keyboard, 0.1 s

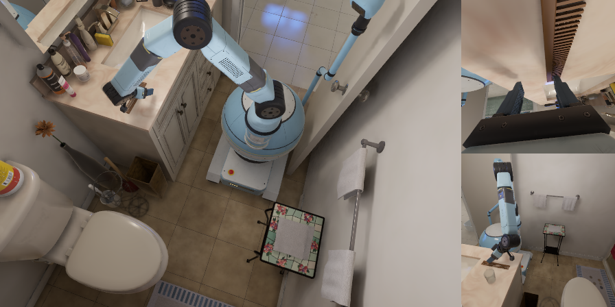R -357 1038 771, 21 74 64, -95 0 31, 61. Camera 1959, 5 92 40, 100 -5 0

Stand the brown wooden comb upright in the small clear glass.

> a11 r1 s12
